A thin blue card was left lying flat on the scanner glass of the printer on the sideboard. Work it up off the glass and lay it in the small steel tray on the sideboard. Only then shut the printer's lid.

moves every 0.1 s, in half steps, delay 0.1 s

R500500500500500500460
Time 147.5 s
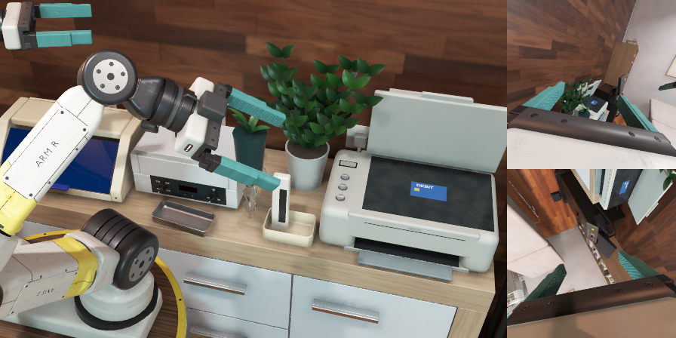C539 R509638431587550506509473596110e400655376 L421629521597507521522499402110e318632428

R506504503501502501460
R513512510504504504460
R526524522510508510500
R541538536516514515460
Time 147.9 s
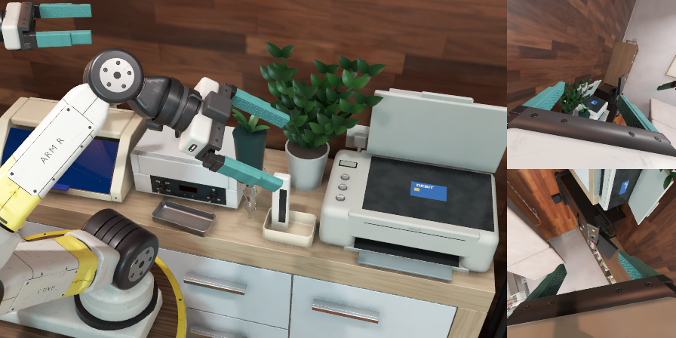C539 R512641434585553505514469594087e402652378 L421629521597507521522499402110e317632428

R552546544519516518460
R558552549523518519471
R559554551525520521500
R558554552523520522500
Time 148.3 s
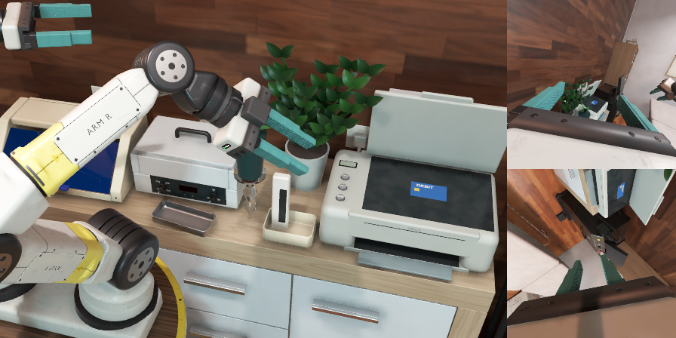C539 R525652444576564503532458585040e410638389 L421629522597507522522499402110e317632428

R558554552522518521500e566448543
R558554552523518519500e569454543
R558552552523520519500
R557552551525520521500
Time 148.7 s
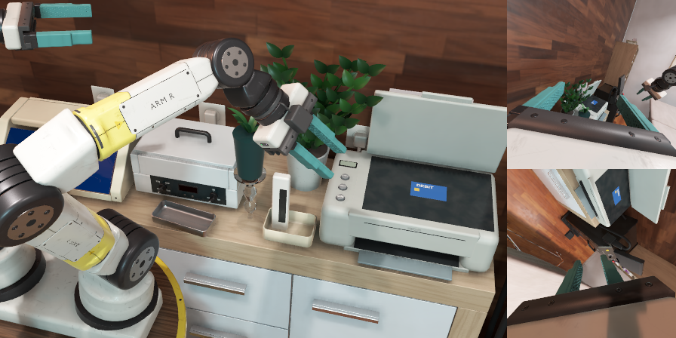C539 R538664456565575504551451571040e425627400 L421629522597507522522499402110e317632428

R557552551525520521500
R557552554523518519500
R557552554523518519500
R557552554525518521500
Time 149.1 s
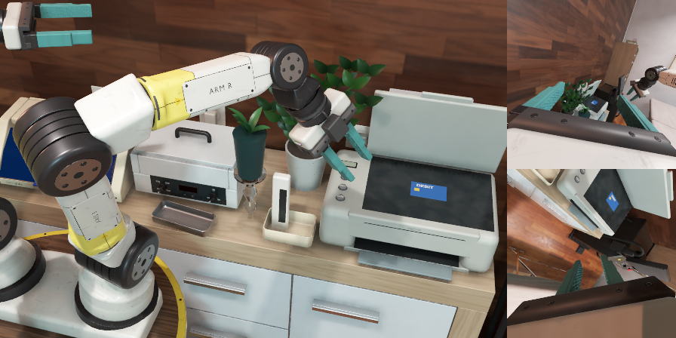C539 R551677468553584510569450552040e440619415 L421629522597507522522499402110e317632428

R557550554525518521500
R557552554523520519500
R557552554523520522500
R557550554525518521500
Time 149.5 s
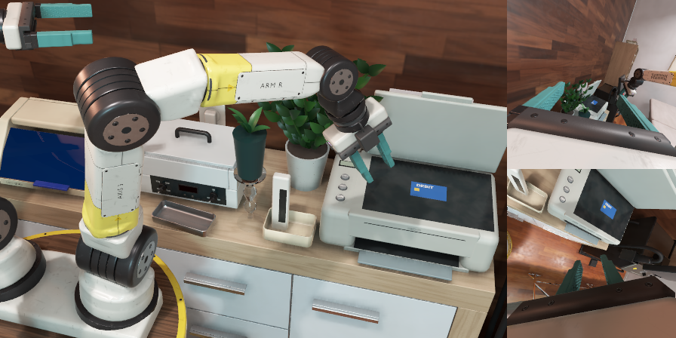C539 R562687479542589516582455535040e451616430 L421629522597507522522499402110e317632428

R555546555525518518500
R557544554525520518500e566528651
R559546554523520519500e581544618
R561550552525518521500e590554585
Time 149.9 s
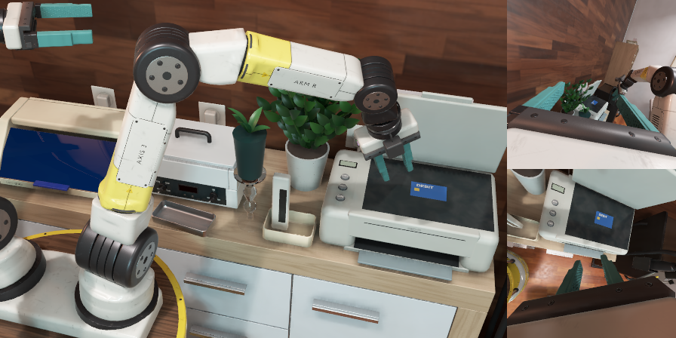C539 R576699493530591528593466511040e470621469 L421629522597507522522499402110e317633428

R558550555526518519500
R558548555526518519500
R557548556525520521500
R554548557525520521500
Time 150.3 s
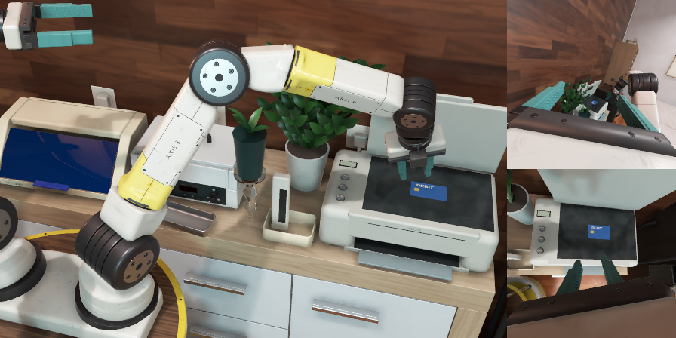C539 R590711506520589540598481492040e489635480 L421629522597507522522499402110e317633428

R551546559526518519500
R548544560526518519500
R540544560520516514500
R533542559512510508500
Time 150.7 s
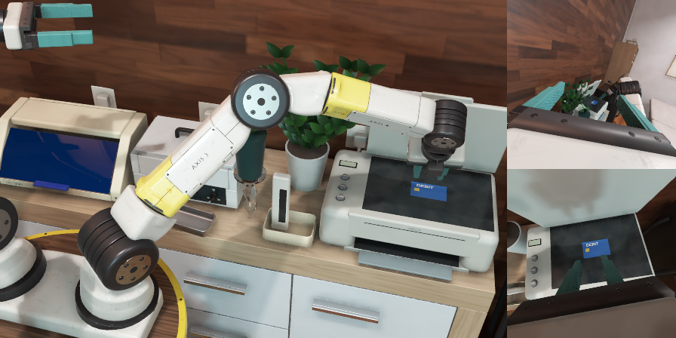C539 R600721517514585551598497478040e502647483 L422629522597507521522499402110e317633428

R527540559507504504500e533556523
R526542557e528554526
R520542560e520550525
R514540558
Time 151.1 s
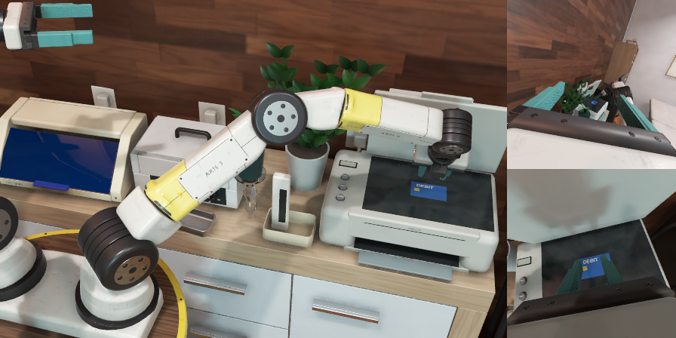C539 R607732532513583554597501475040e511663488 L421629522597507521522499402110e317633428

R511532546
R508522532
R502510518
R499502507
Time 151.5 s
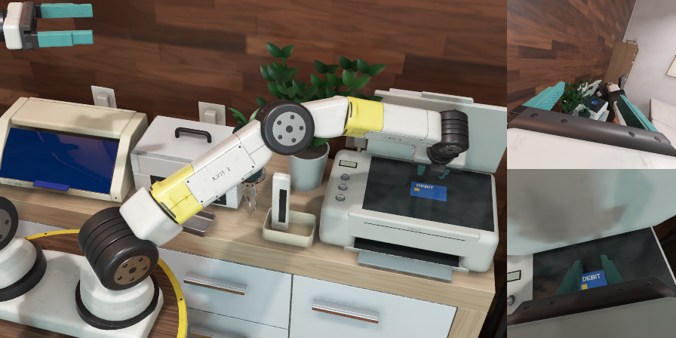C539 R609738540513583554597501476040e513669491 L422629522597507521522499402110e317633428

hold
hold
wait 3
R496494496
hold
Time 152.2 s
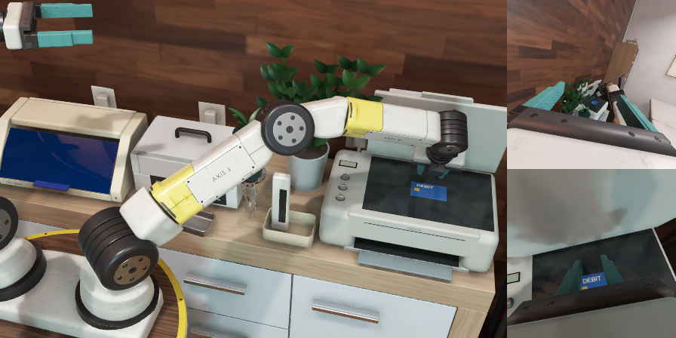C539 R609738540513583554597500475040e513669491 L421629522597507522522499402110e317633428

hold
hold
R497500497
R497504494
R497506494
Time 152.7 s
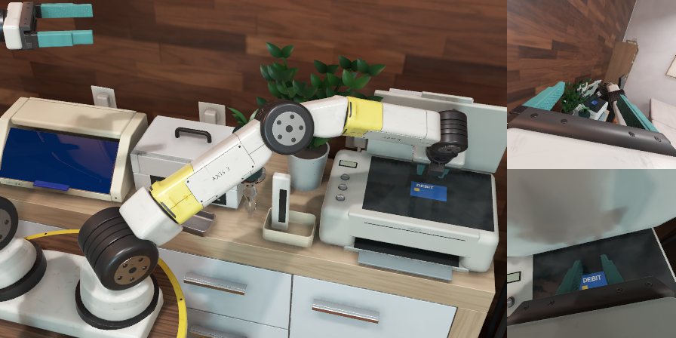C539 R609738540513583554597500475040e513669491 L421629522597507521522499402110e317633428

R497508494
R497508494
R497508494
R497508497
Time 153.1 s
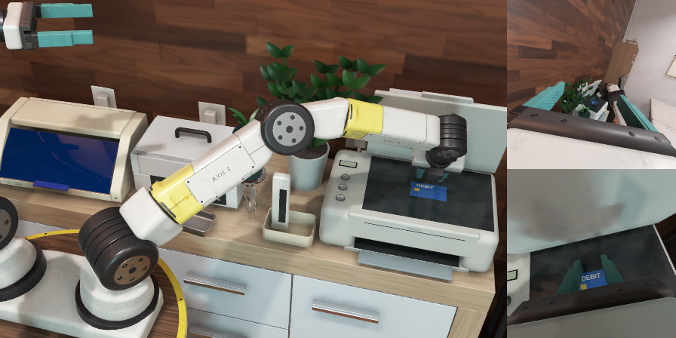C539 R609740539513583554597500475040e513669491 L421629522597507521522499402110e317633428

R499508499
R499508499
R497508497
R497498497
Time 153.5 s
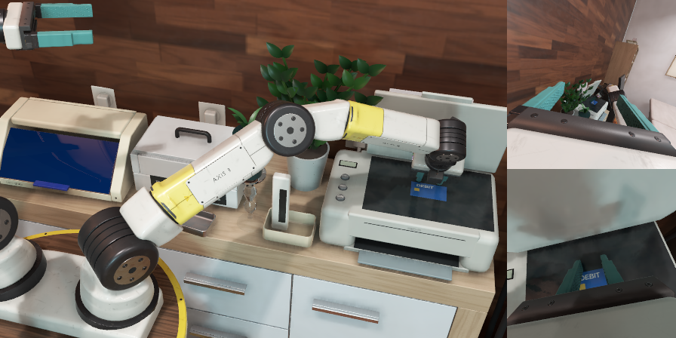C539 R609742539514583554597500475040e514669491 L421629522597507521522499402110e317633428

hold
hold
hold
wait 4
R495498490
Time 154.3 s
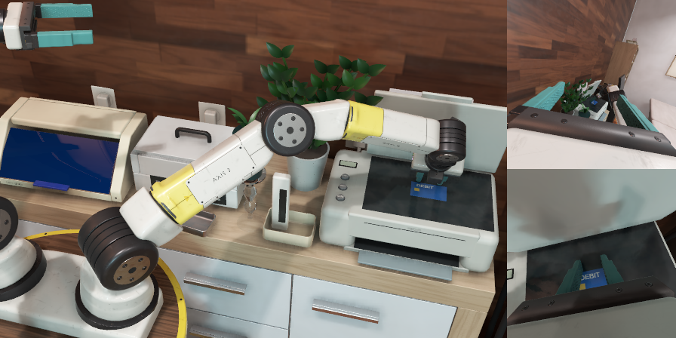C539 R609742539513583554597500475040e514669491 L421629522597507521522499402110e317633428

R492498479
R489500465
R485500458
R485498452
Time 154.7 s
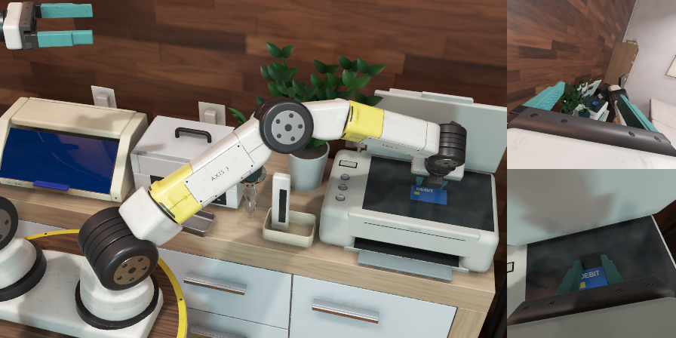C539 R607742533514583554597500475040e512665489 L421629522597507521522499402110e317633428

R485500452
R486500451
R486500454
R486500451
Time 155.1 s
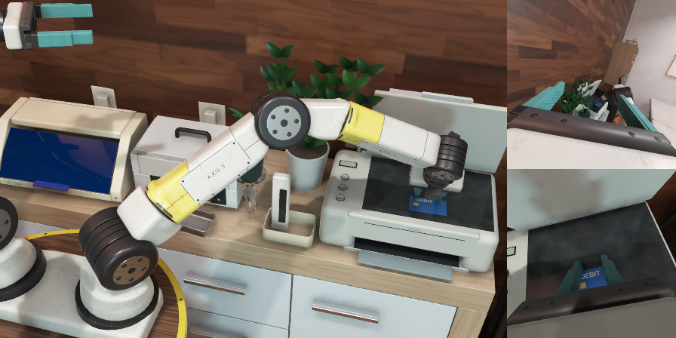C539 R604742523514583555597500476040e511660485 L421629522597507521522499402110e317633428

R486500451
R486500448e494486492
R486500451
R489500462
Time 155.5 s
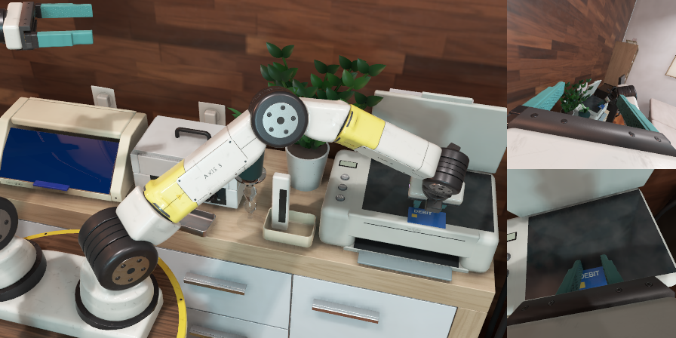C539 R602742513514583555597500476040e510656482 L421629522597507521522499402110e317633428

R492500468
R492500482
R495500490497502500500
hold
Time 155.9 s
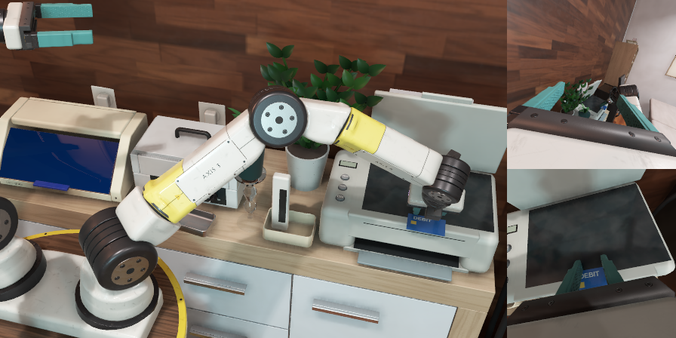C539 R601742509514583555597500475040e509655480 L421629522597507521522499402110e317633428

hold
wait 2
R497496503
R497490503499500501540
R497484497494500500540
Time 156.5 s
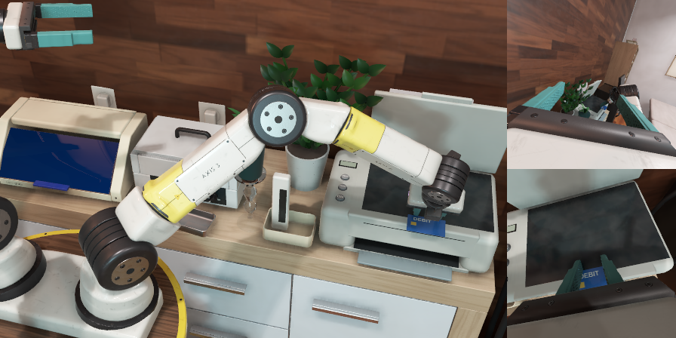C539 R601742508514583554597500475040e509655480 L422629522597507521522499402110e317633428

R494482486490500502540
R489490471483500503540
R488498458479500505540
R488500458479500505540
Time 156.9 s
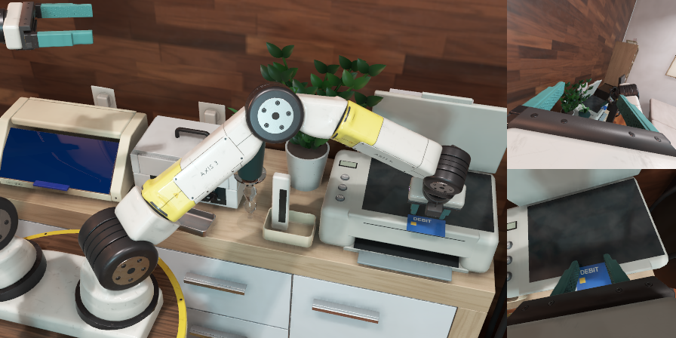C539 R599740504512588545597500475074e507653482 L421629522597507522522499402110e317633428

R488502464482500505524
R491502472487500505500
R492500479492500503500
R495498487493500502500
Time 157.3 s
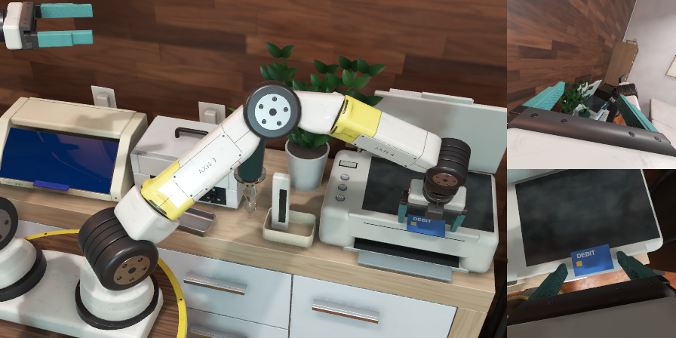C539 R598741497509593535597500475104e507654483 L421629522597507522522499402110e317633428

hold
hold
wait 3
R497500500
hold
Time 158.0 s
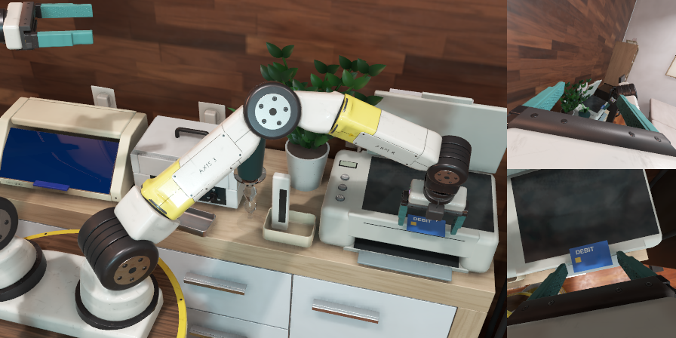C539 R598741496509594533597500475104e507654484 L421629522597507521522499402110e317633428

hold
hold
R497508497
R497518494501500499497
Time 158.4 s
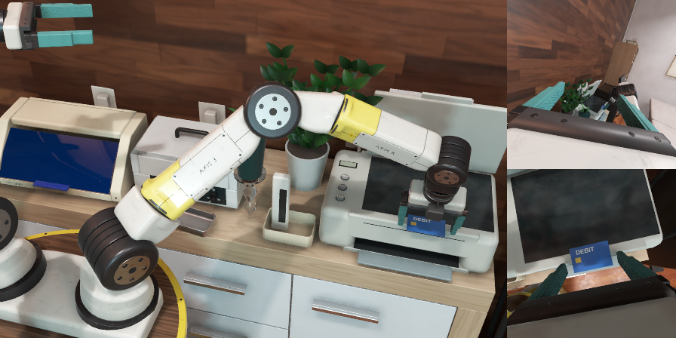C539 R597741496509594533597500475104e507654484 L421629522597507521522499402110e317633428

R497514494
R496502496500500500500
R497498497500500500497
hold
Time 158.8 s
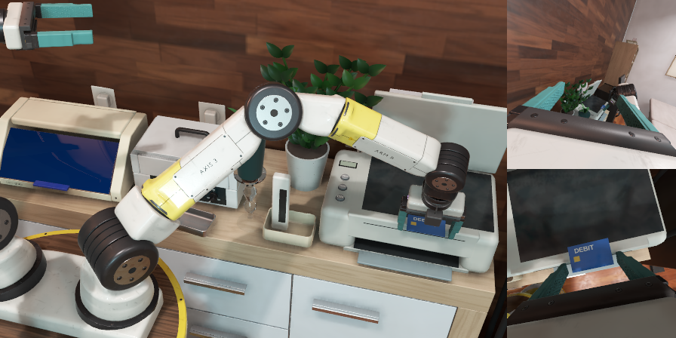C539 R597744496509594533597500475098e508654483 L421629522597507521522499402110e317633428

R499498499500500500497
hold
R497496497500500500497
hold
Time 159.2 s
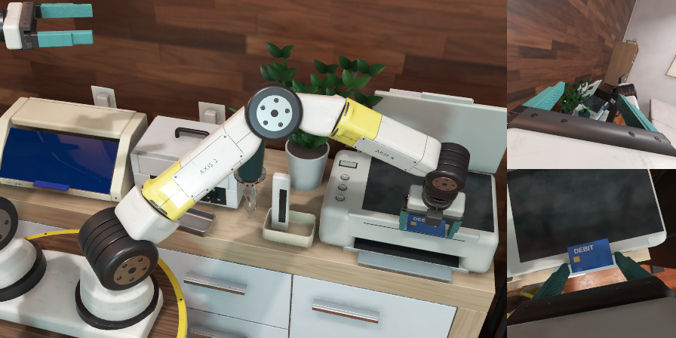C539 R597744496509594533597500475092e508655483 L421629522597507521522499402110e317633428

R499498499500500500497
hold
R497498500500500500497
hold
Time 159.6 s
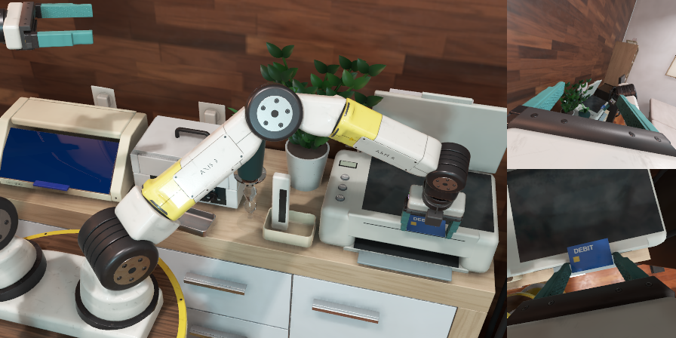C539 R597744496508594533597500475086e508655483 L421629522597507521522499402110e317633428

R497496497500500500497
hold
R499498499500500500497
hold
hold
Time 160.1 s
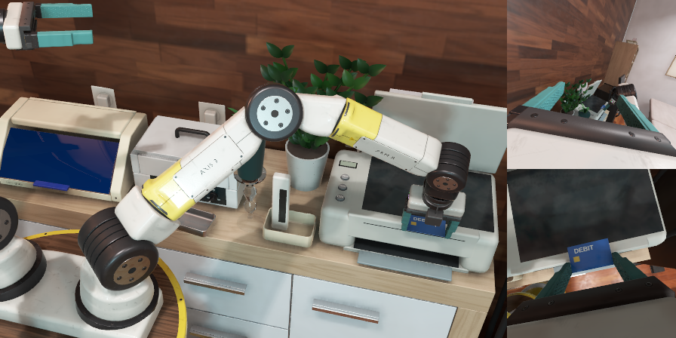C539 R597744496508594533597500475085e508655483 L421629522597507521522499402110e317633428

hold
R491478492e492490503
R481458485e480476501
R456450483
R430452481497502500500
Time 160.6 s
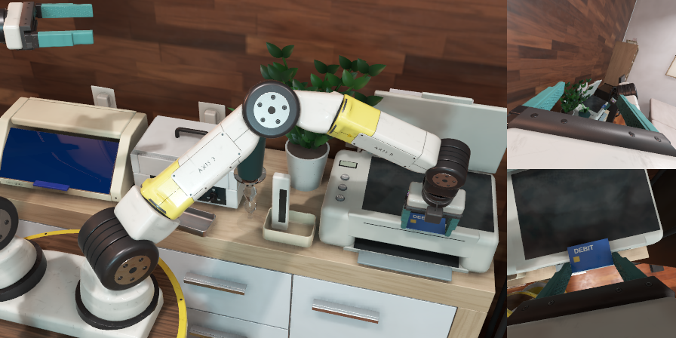C539 R595739494509594533597500475085e503649483 L422629522597507522522499402110e317633428

R412456480496502502500
R400458480496502502500
R395460480494502503500e412428483
R392462483494502503500e409434474
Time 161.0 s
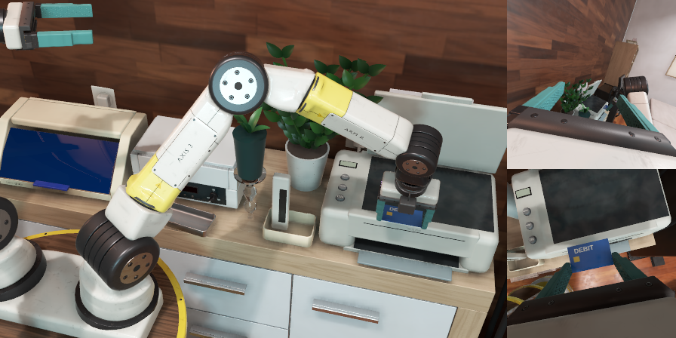C539 R575729490509595531596500473085e485632479 L421629522597507521522499402110e317633428

R392466489494502503500
R392470494494502503500
R390476500494502503500
R390482506494502503500
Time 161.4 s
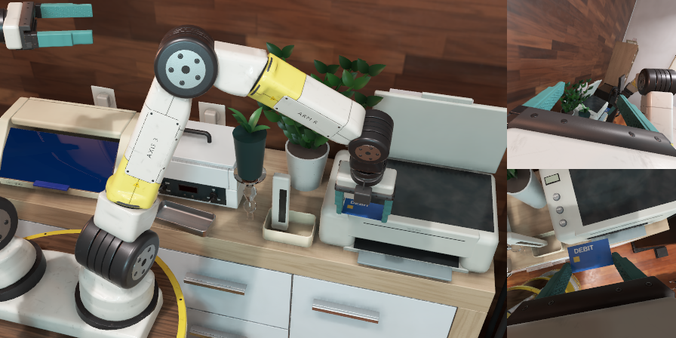C539 R552722488509596527596500471085e464618464 L421629522597507521522499402110e317633428

R391488513496502504500e450480334
R394492518496502504500
R399490520496502502500
R395492524496502502500
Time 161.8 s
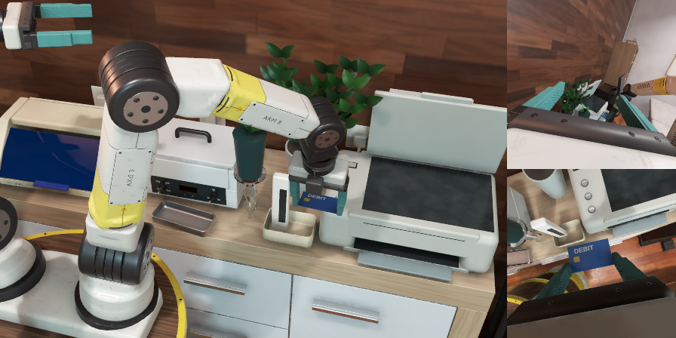C539 R528720491507597524595500469085e455617431 L421629522597507521521499402110e318632428

R393494526496502502500
R392496527494502503500
R392496527
R392496524497502503500
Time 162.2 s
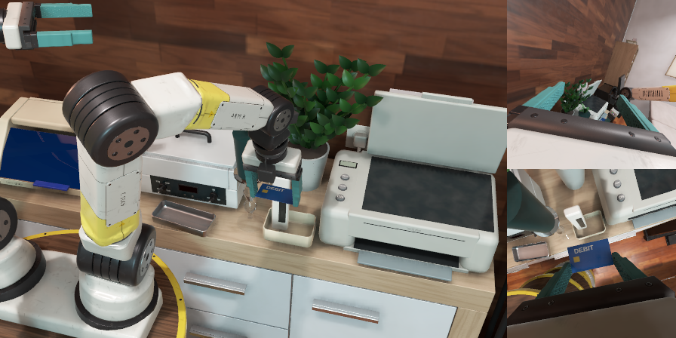C539 R505719497508598520595499468085e448618420 L421629522597507521522499402110e318632428

R393500526496502504500
R395506530496502504500
R398514538496502504500
R402524542496502504500
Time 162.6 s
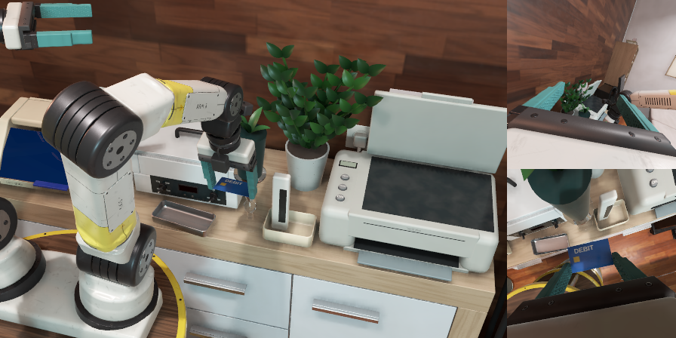C539 R482720503507598517594499466085e445618419 L421629522597507521522499402110e318632428

R409538549
R417548553499502504500
R424558554496502504500
R431564556496502504500
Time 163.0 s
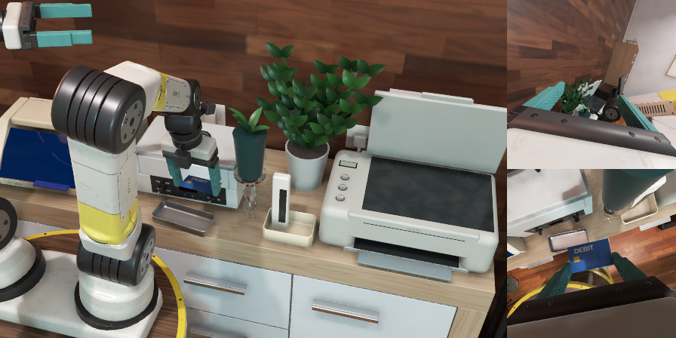C539 R463729514506599514593499464085e448615434 L421629522597507522522499402110e318632428

R445568552499502504500
R460572545500502503500
R475572535
R488568527
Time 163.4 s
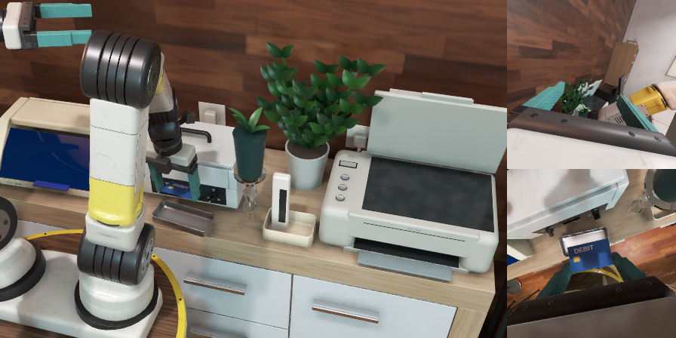C539 R453745525505599511593499463085e451615458 L421629522597507522522499402110e317633428

R496554518
R502538510
R503518503
hold
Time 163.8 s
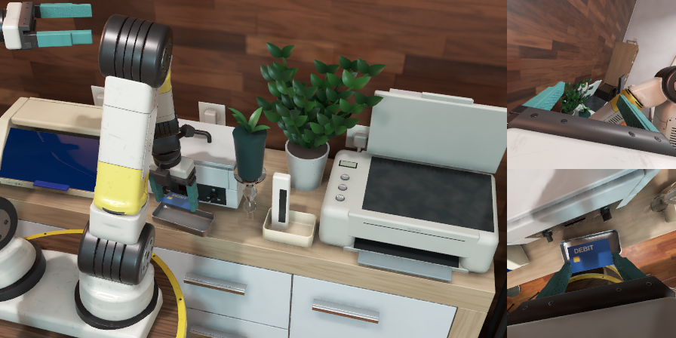C539 R452755529505599511593500463085e453616469 L421629522597507522522499402110e317633428

R499500499
hold
R501502499
R503514503
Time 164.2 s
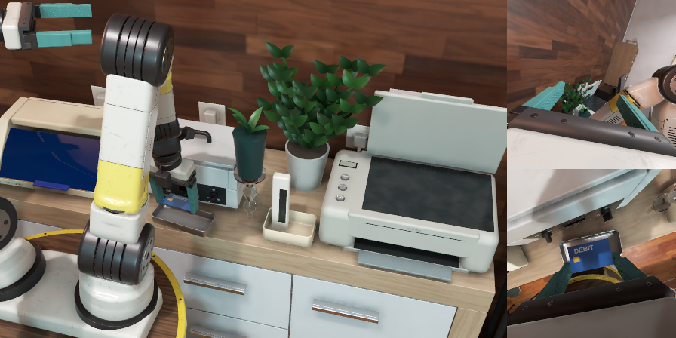C539 R452755529505599512593500463085e453616470 L421629522597507521522499402110e317633428

R503528506
R503536506
R504536504
R501530501
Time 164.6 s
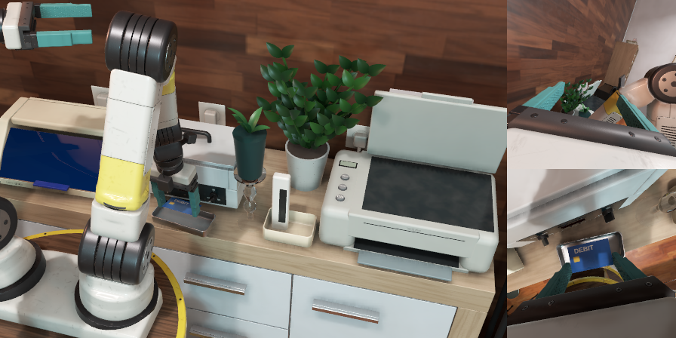C539 R453762530505599511593500463085e454619479 L421629522597507522522499402110e317633428

R500526500
R500524500
R501524499
R500524497
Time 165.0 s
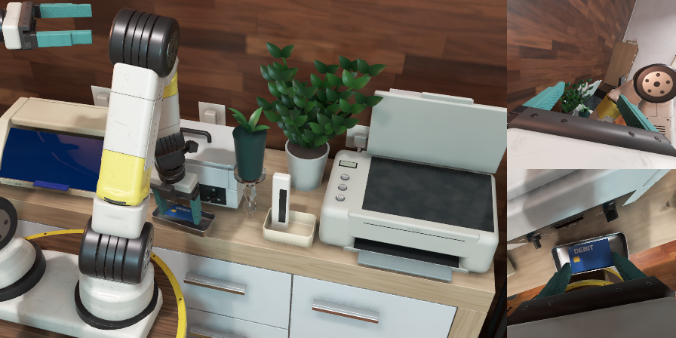C539 R453767531505599512593500463085e453621484 L421629522597507522522499402110e317633428

R499520499500500500512
R499512499
hold
hold
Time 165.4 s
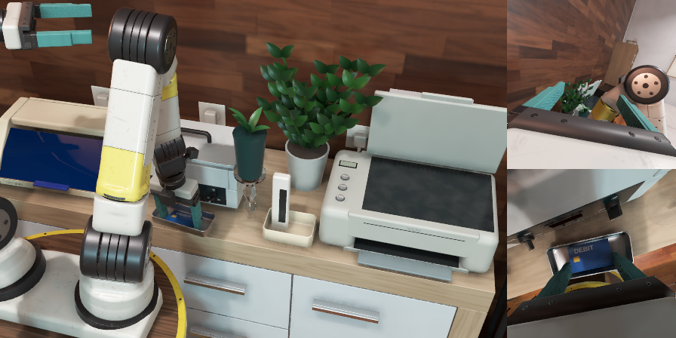C539 R453772531505599511593500463085e451623490 L421629522597507522522499402110e317633428

hold
R501500499
hold
hold
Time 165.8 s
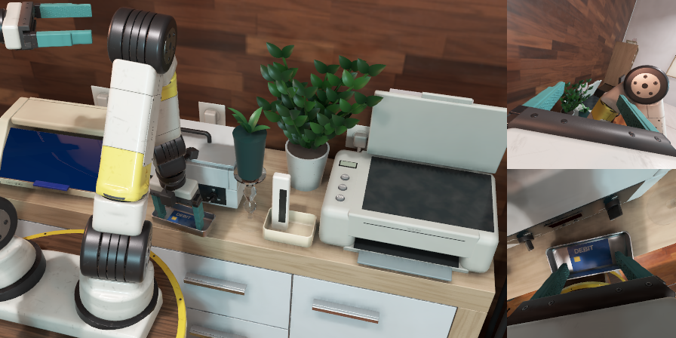C539 R453772531505599511593500463097e451623490 L421629522597507521522499402110e317633428

hold
hold
hold
R501500499
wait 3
R500478497
R501454496500500500460
R504436493500500500460
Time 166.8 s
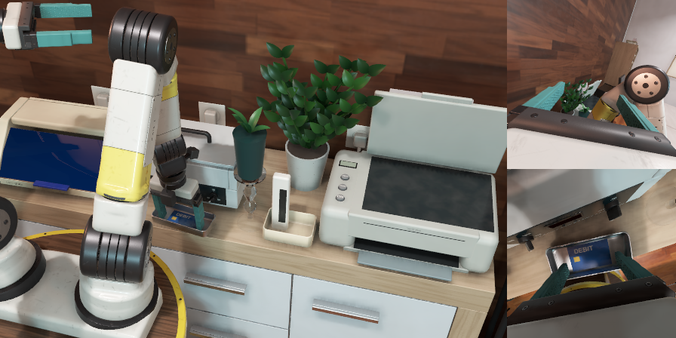C539 R453769531505599511593500463097e453621484 L421629522597507521522499402110e317633428

R507424487501500499460
R512414476503502497500
R519410463504502496460
R523408456504502493460
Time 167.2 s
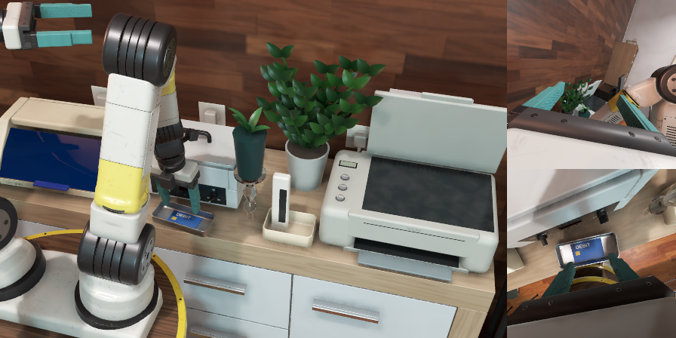C539 R455751527506599513593499462057e452615459 L421629522597507521521499402110e317633428

R526408453504502493460
R530408454503502494460
R537410455503504494466
R547412459504504493500
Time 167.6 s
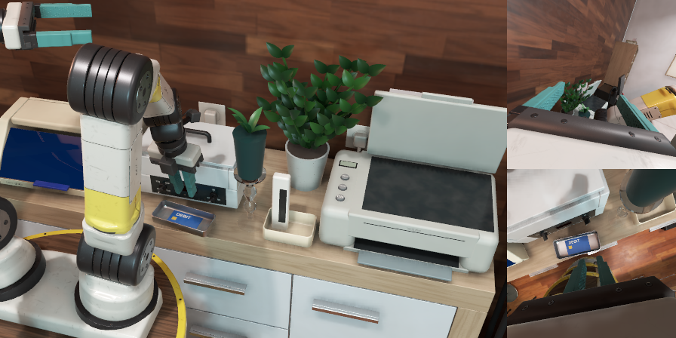C539 R460734518511598516592496461016e447615436 L421629522597507521521499402110e317632428

R556416462504502493500
R564420464504502493500e488524425
R573424467504502493500
R580430471504502493500
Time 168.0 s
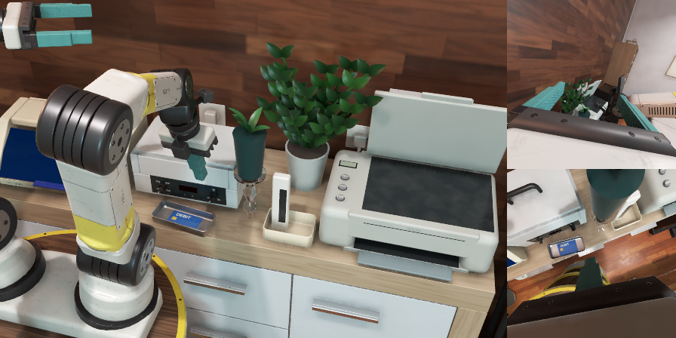C539 R474713509516596521591493459000e442621412 L421629522597507521521499402110e317632428

R584436475505504491500
R587438478505504491500
R590438478504502493500
R591440482504502493500
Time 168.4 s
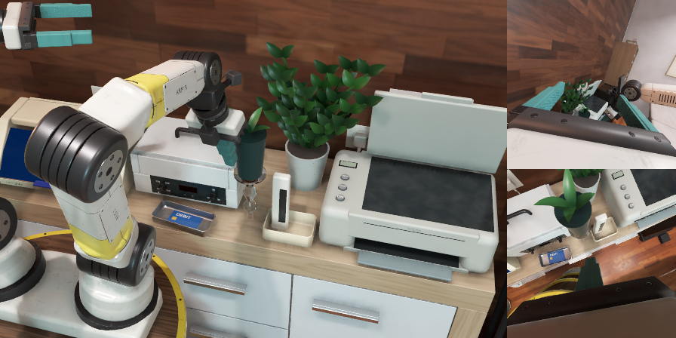C539 R493698504521595525590491457000e442622408 L421629522597507521522499402110e317632428

R593444486505504491500
R595448493504504490500
R596452500504502490500
R599456509505502491500
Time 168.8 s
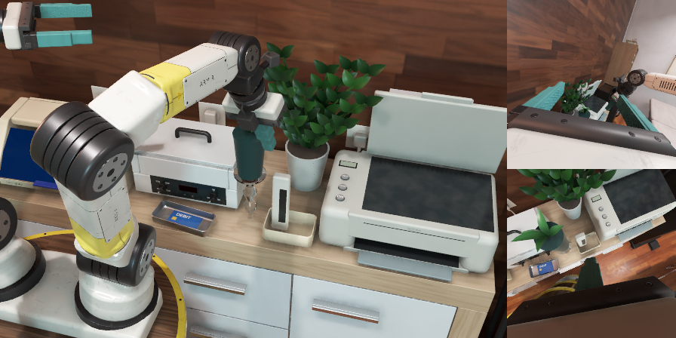C539 R513686502527592527589487455000e445621413 L421629522597507521522499402110e317632428

R601462516507504493500
R601468524505502491500
R598472530505502491500
R597478537505502491500
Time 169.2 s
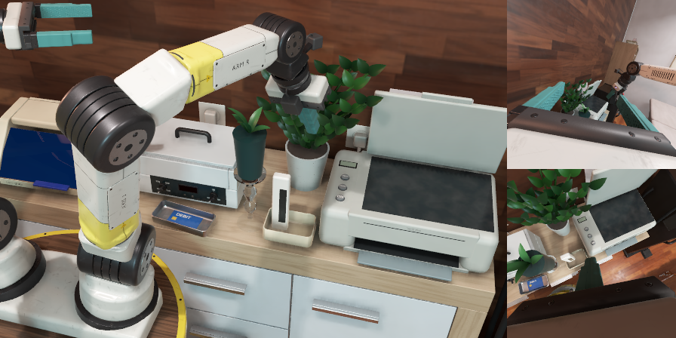C539 R536678506532590531587485454000e452617427 L421629522597507522522499402110e317632428

R597484543505504491500
R596488547505504491500
R595488548508502491500
R595488548508502491500
